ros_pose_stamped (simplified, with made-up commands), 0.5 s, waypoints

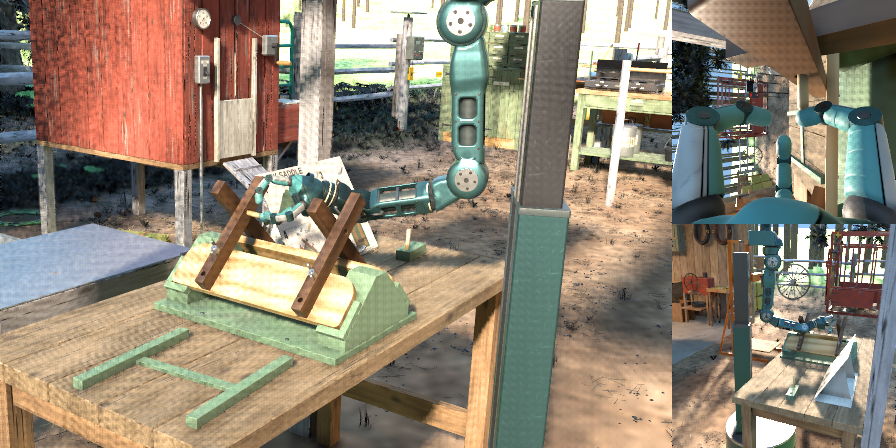R 505 91 220, 81 51 -30, -41 12 -90, 32, tips 0 -24 136, 21 12 136, -21 12 136. Base. Camera 88 1793 641, 14 -96 -25, -99 -15 4
pose: {position: {x: 0.5051, y: 0.0911, z: 0.2204}, orientation: {x: -0.633, y: 0.500, z: -0.195, w: 0.558}}
gripper: {position: 0.0317}
thumb: {thumb_x: 0.0000, thumb_y: -0.0243, thumb_z: 0.1364}
index: {index_x: 0.0207, index_y: 0.0120, index_z: 0.1361}
middle: {middle_x: -0.0209, middle_y: 0.0121, middle_z: 0.1362}
base: {forward: 0.0000, left: 0.0000, turn_left: 0.000}

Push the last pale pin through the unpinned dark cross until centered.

pose: {position: {x: 0.5185, y: 0.0845, z: 0.2202}, orientation: {x: -0.633, y: 0.500, z: -0.196, w: 0.558}}
gripper: {position: 0.0314}
thumb: {thumb_x: 0.0000, thumb_y: -0.0246, thumb_z: 0.1362}
index: {index_x: 0.0206, index_y: 0.0120, index_z: 0.1363}
middle: {middle_x: -0.0201, middle_y: 0.0118, middle_z: 0.1360}
base: {forward: 0.0001, left: 0.0000, turn_left: 0.000}
